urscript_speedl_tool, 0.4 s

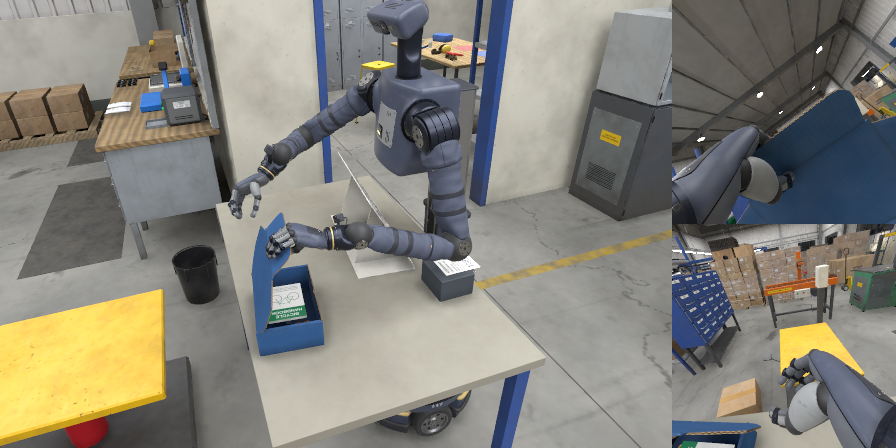R -307 672 1209, -2 71 -70, -100 0 3, 31, tips 15 24 125, 21 70 126, 4 70 126, -12 71 121, -27 73 109. L -189 656 966, -81 57 -17, 56 82 11, 5, tips 15 -38 123, 21 -58 125, 4 -58 125, -13 -60 122, -28 -63 110. Base. Camera 1720, -2 51 86, 100 5 0

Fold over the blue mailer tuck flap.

speedl(in_tool([0.000, 0.000, 0.000, 0.00, 0.00, 0.00]), a=5) # right
rq_move(172) # right
set_thumb([0.000, 0.000, 0.000]) # right
set_index([0.000, 0.000, 0.000]) # right
set_middle([0.000, 0.000, 0.000]) # right
set_ring([0.000, 0.000, 0.000]) # right
set_little([0.000, 0.000, 0.000]) # right
speedl(in_tool([0.001, 0.056, 0.050, 0.00, 0.00, 0.00]), a=5) # left
rq_move(175) # left
set_thumb([0.000, 0.027, 0.003]) # left
set_index([0.000, -0.026, 0.000]) # left
set_middle([0.000, -0.027, 0.000]) # left
set_ring([0.000, -0.021, 0.000]) # left
set_little([0.001, -0.030, -0.002]) # left
set_base([0.000, 0.000, 0.000])
